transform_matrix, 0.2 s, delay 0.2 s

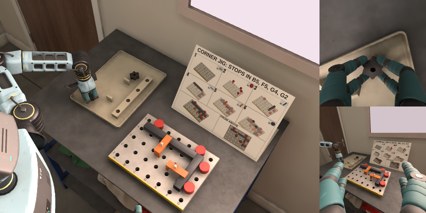R 439 -128 321, 31 94 -15, 95 -32 -2, 112, tips 19 -66 131, 19 66 131, -19 66 131, -19 -66 131. L 227 534 29, 0 0 -100, -37 93 0, 16, tips 20 14 128, 19 -18 130, -19 -13 129, -19 19 130. Base. Camera 382 -401 1192, 10 58 -81, 99 -16 0
right matrix: 0.066 0.948 0.312 0.439 0.133 -0.318 0.939 -0.128 0.989 -0.021 -0.147 0.321; gripper: 0.112; thumb: 0.019 -0.066 0.131; index: 0.019 0.066 0.131; middle: -0.019 0.066 0.131; ring: -0.019 -0.066 0.131
left matrix: -0.931 -0.366 0.000 0.227 -0.366 0.931 -0.001 0.534 0.001 -0.001 -1.000 0.029; gripper: 0.016; thumb: 0.020 0.014 0.128; index: 0.019 -0.018 0.130; middle: -0.019 -0.013 0.129; ring: -0.019 0.019 0.130
base: 0.000 0.000 0.000

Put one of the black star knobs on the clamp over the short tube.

right matrix: 0.065 0.948 0.312 0.439 0.132 -0.318 0.939 -0.128 0.989 -0.020 -0.146 0.321
left matrix: -0.944 -0.331 0.001 0.260 -0.331 0.944 -0.001 0.490 -0.001 -0.002 -1.000 0.065; gripper: 0.001; thumb: 0.019 0.002 0.123; index: 0.019 0.011 0.115; middle: -0.019 0.008 0.117; ring: -0.019 -0.011 0.116
